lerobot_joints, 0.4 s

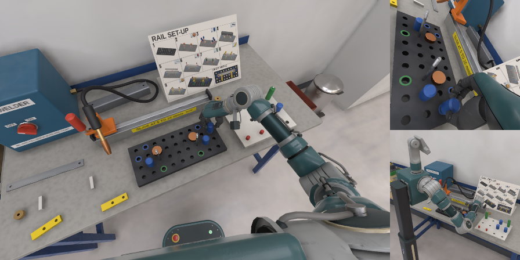R joints 20 36 -27 96 64 -70 -42, 501 -137 70, 0 -1 -100, 43 90 -1, 20, tips 15 30 124, 24 65 125, 5 65 125, -10 42 56, -22 42 51. Torso joints 845. Base. Head -9 59. Camera 120 -14 701, 50 -7 -86, -15 -99 0
{"j1.pos": 20.2, "j2.pos": 35.9, "j3.pos": -26.8, "j4.pos": 95.8, "j5.pos": 64.3, "j6.pos": -69.8, "j7.pos": -42.4, "grip.pos": 21, "thumb_x.pos": 15.0, "thumb_y.pos": 29.9, "thumb_z.pos": 124.1, "index_x.pos": 24.4, "index_y.pos": 64.8, "index_z.pos": 124.9, "middle_x.pos": 5.3, "middle_y.pos": 65.2, "middle_z.pos": 125.1, "ring_x.pos": -10.3, "ring_y.pos": 42.1, "ring_z.pos": 56.2, "little_x.pos": -21.9, "little_y.pos": 42.1, "little_z.pos": 50.7, "t1.pos": 845.3, "forward.pos": 0.0, "left.pos": 0.0, "turn_left.pos": 0.0, "pan.pos": -8.6, "tilt.pos": 59.3}

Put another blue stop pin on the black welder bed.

{"j1.pos": 19.7, "j2.pos": 35.6, "j3.pos": -27.0, "j4.pos": 94.7, "j5.pos": 64.0, "j6.pos": -68.8, "j7.pos": -43.4, "grip.pos": 6, "thumb_x.pos": 17.0, "thumb_y.pos": 53.9, "thumb_z.pos": 116.0, "index_x.pos": 21.5, "index_y.pos": 51.8, "index_z.pos": 120.9, "middle_x.pos": 5.3, "middle_y.pos": 53.4, "middle_z.pos": 120.2, "ring_x.pos": -10.5, "ring_y.pos": 42.3, "ring_z.pos": 56.1, "little_x.pos": -21.5, "little_y.pos": 42.1, "little_z.pos": 50.5, "t1.pos": 845.4, "forward.pos": -0.2, "left.pos": 0.1, "turn_left.pos": 0.0, "pan.pos": -8.6, "tilt.pos": 59.2}
